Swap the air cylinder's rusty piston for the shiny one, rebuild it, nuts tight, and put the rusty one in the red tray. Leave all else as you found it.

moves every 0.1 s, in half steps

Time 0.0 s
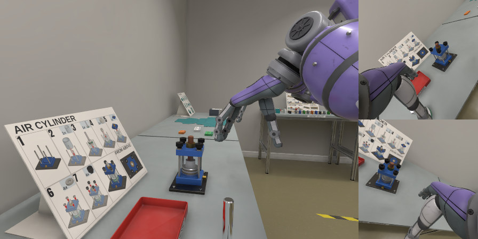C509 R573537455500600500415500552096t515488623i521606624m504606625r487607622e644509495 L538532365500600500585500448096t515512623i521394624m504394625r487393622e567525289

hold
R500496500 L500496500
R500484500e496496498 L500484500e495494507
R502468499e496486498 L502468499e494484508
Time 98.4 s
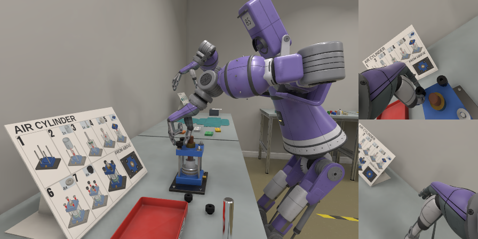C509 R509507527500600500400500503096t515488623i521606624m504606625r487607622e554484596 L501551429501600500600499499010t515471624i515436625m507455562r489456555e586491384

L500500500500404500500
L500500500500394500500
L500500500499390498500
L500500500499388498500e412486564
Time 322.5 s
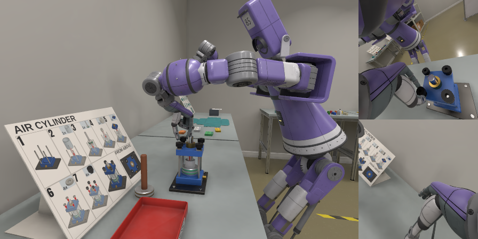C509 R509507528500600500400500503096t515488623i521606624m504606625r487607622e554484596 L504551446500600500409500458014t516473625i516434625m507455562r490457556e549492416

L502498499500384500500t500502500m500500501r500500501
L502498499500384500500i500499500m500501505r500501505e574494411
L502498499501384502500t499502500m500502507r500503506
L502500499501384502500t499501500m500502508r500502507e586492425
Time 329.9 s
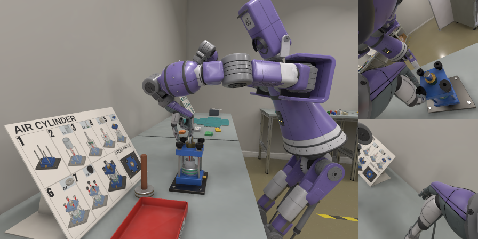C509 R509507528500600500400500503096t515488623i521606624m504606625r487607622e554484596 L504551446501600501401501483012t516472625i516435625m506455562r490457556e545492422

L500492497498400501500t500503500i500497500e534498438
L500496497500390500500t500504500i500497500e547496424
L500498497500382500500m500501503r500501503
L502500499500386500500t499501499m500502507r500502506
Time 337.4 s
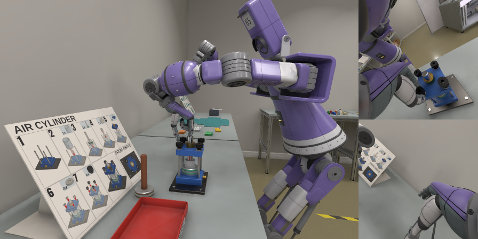C509 R509507527500600500400500503096t515488623i521606624m504606625r487607622e554483596 L504552446500600501400500501011t516472624i515437626m507455563r490457556e544492424

L500496500500464500500t500502500i499499500
L499494498500436500500t500502500i500498500e513500473
L499494498500406500500t500503500i500497500
L499494498500390500500i500497500e541498429
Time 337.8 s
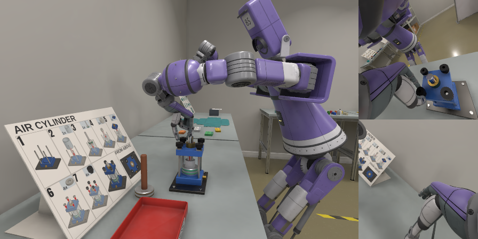C509 R509507528500600500400500503096t515488623i521606624m504606625r487607622e554484596 L504551446500600500411500455015t516474624i515434626m507455563r490457556e548492417

L500496497500386500500t500501500i500497500m500500501r500500501
L502498499501386502500m500501505r500502505e572492410
L502498499501384502500t499500500m500502507r500503506
L502500499503386500500m500501507r500502506e586490422
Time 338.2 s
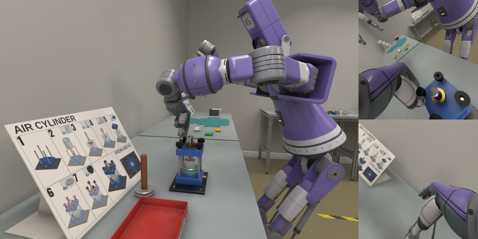C509 R509507527500600500400500503096t515488623i521606624m504606625r487607622e554484596 L504551446500600499476499403017t516475624i515431626m507457568r490459561e562491399

L500500500501384502500m500501504r500501505
L501498502503396503500m500500502
L501498502503412503500m500500502e555484465
L500500500501420502500
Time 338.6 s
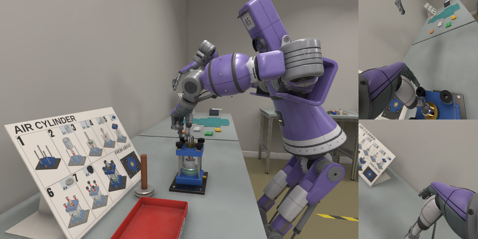C509 R509507527500600500400500503096t515488623i521606624m504606625r487607622e554484596 L504551446500600499545499411016t515475624i515431626m507457572r490460565e577488389

L501500502501426502500m500499502
L501502502501430502500e518500490
Re500502500 L501500502500430500500e509518492
Re502502499 L501500502500426500500e497526497
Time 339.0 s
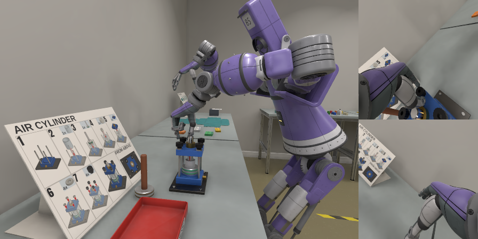C509 R509507527500600500400500503096t515488623i521606624m504606625r487607622e554484596 L504551446500600500585500447017t515475624i515431626m507457574r490460566e581488386

L499498498498416501500
L497498500498406501500
L498502501500398500500
L498500501500388500500e421488556
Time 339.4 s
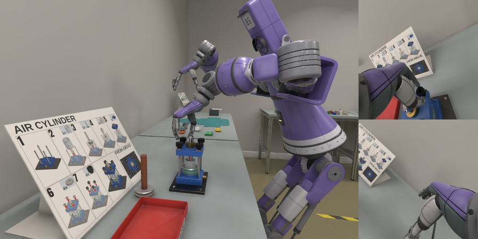C509 R509507527500600500400500503096t515488623i521606624m504606625r487607622e554484596 L504551446500600500598500521017t515475624i515431626m507456574r490460566e573489391

L498500501498386501500
L498500501497384500500e414488581
L500500500499386498500
L500500500497384497500e435478584
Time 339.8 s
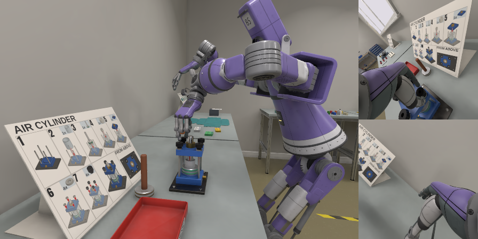C509 R509507527500600500400500503096t515488623i521606624m504606625r487607622e554484596 L504550446499600501556500583017t515475624i515431626m507456574r490460566e556487406

L503506500499388496500e446462584
L501504502499388498500e457464581
L500504500499406498500e469476565
L498502501499434498500
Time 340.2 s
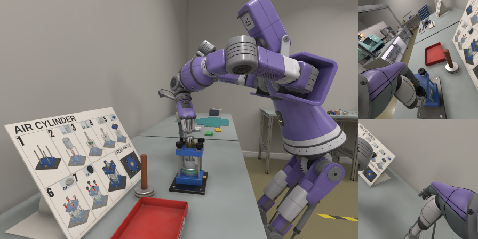C509 R509507528500600500400500503096t515488623i521606624m504606625r487607622e554484595 L504552446500600500469500595017t515475624i515431626m507456574r490460566e547481422

L500502500499464498500
hold
L500500500500498500500
hold
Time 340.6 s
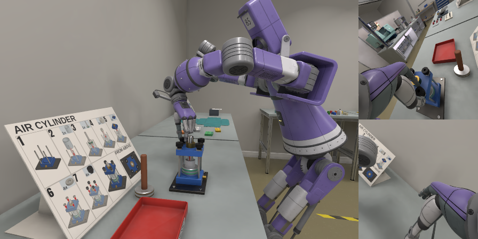C509 R509507527500600500400500503096t515488623i521606624m504606625r487607622e554484596 L504552446500600499454501589017t515475624i515431626m507456574r490460566e546482424

Lt500499500i500503499
Lt500496500i500506499
Li500505500
Lt500496500
Lt500499500i500501500
Lt500492498i501508497m499500499r500499499
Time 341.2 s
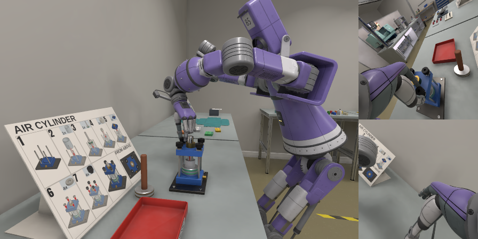C509 R509507527500600500400500503096t515488623i521606624m504606625r487607622e554484596 L504552446500600500454501589012t515472624i515435626m507456574r490460566e546482424

Lt501485496i502515495m500500497r501500497
Lt502483495i503517494
L500500500500504500500m500500497r500500497
L500500500500522500500t501483495i503517495m500500497r500500497e503488497
